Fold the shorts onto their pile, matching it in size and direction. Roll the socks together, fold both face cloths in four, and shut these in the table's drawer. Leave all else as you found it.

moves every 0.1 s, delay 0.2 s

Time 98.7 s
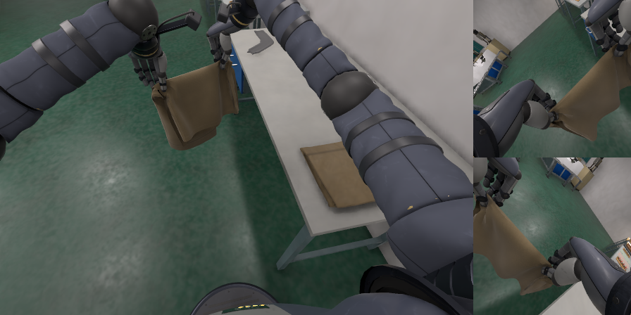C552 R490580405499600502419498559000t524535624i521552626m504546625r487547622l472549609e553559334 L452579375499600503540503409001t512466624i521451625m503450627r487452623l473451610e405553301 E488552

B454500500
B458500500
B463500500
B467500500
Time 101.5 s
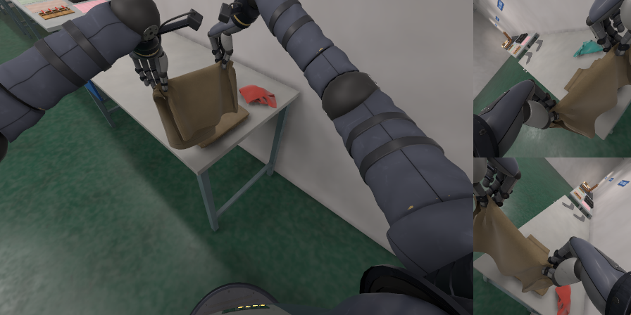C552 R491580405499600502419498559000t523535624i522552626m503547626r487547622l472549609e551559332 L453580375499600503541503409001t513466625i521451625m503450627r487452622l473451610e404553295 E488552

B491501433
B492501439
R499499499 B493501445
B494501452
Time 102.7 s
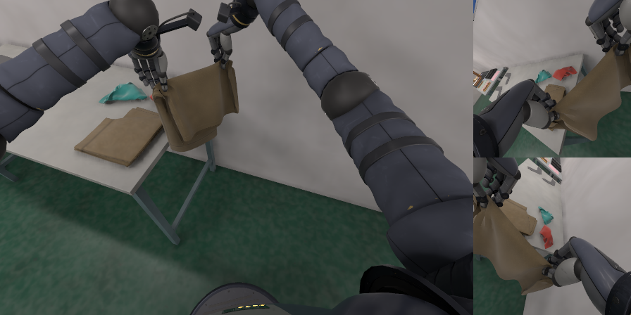C552 R490580405498600502419498559000t522535624i522552626m503547626r487547622l472549609e554559331 L452579375499600503541503409001t514466625i521450626m503450627r487453622l473451610e406553298 E488552

B532501524
R498502503500499500500 L498502502 B539501530
L498501501 B546502538
B552502544
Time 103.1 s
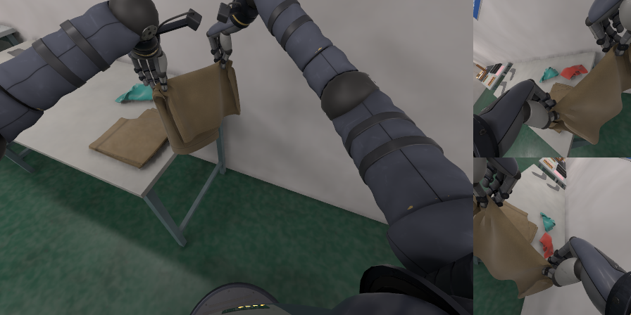C552 R490580405499600502419498559000t522535624i522552626m503547626r487547622l472549609e555559328 L452579375499600503541503409001t514466625i521450626m503450627r487453622l473451610e407553297 E488552

B556502548
R498500501 B559503552
B561503555
B561503554
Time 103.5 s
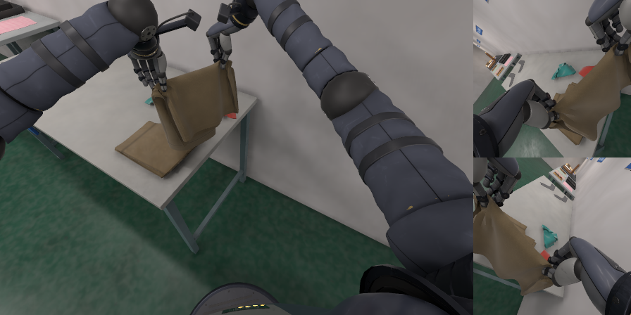C552 R490580405498600502419497558000t522535624i522552626m503547626r487547622l472549609e553559331 L452579375499600503540503409001t513466625i521450625m503450627r487453622l473451610e405553297 E488552

R499499499 B560503554
B557503552
B554503548
B549502543
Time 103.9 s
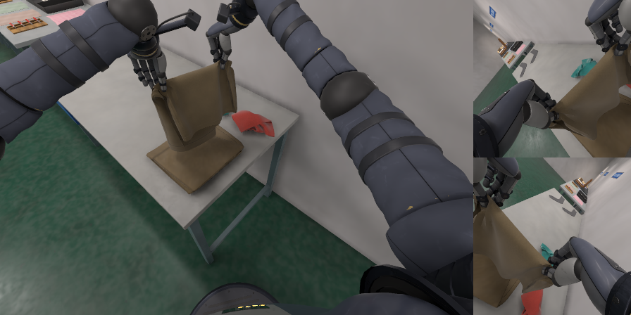C552 R489580405498600502419498559000t523535624i522552626m503547626r487547622l472549609e556559326 L452580375499600503540503409001t513466625i521450625m503450627r487453622l473451610e408553296 E488552

B543502537
R502498498 B535501531
B527501524
R503497497 B519501516
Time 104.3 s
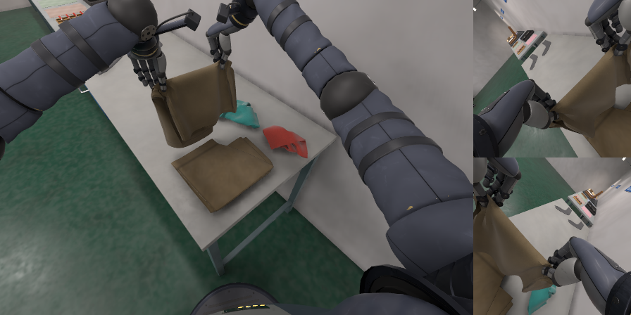C553 R489581405498600502419498559000t523535624i522552626m503547626r487547622l472549609e555559327 L452580375499600503540503409001t513466625i521450625m503450627r487452622l473451610e407553296 E488552

L503497497 B510500507
hold
R504498498
hold
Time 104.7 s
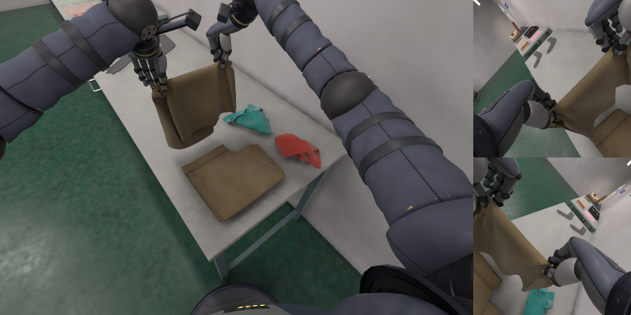C553 R490580405499600502419498559000t523535624i522552626m503547626r487547622l472549609e554559330 L452580375499600503540503409001t513466624i521450625m503449627r487452622l473451610e406553297 E488552

hold
hold
hold
hold
